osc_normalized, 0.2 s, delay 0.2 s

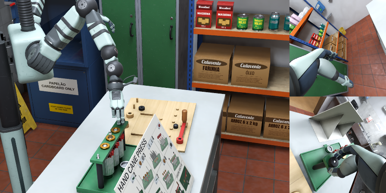R 311 -537 163, 0 0 -100, -29 -96 0, 37, tips 13 14 104, 20 64 105, 5 63 105, -8 34 53. L 489 277 246, 0 0 -100, -100 0 0, 81, tips 13 10 103, 18 -89 104, 3 -89 105, -11 -90 102. Base. Camera -87 -1901 1013, 31 83 -47, 93 -36 -3

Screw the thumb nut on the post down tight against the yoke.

[0.005, -0.001, -0.004, 0.011, -0.006, 0.633, 0.10, 0.000, 0.000, 0.000, 0.000, 0.000, 0.000, 0.000, 0.000, 0.000, 0.000, 0.000, 0.000, -0.003, -0.002, 0.002, 0.000, 0.000, 0.000, -1.00, 0.000, 0.000, 0.000, 0.000, 0.000, 0.000, 0.000, 0.000, 0.000, 0.000, 0.000, 0.000, 0.000, 0.000, 0.000]
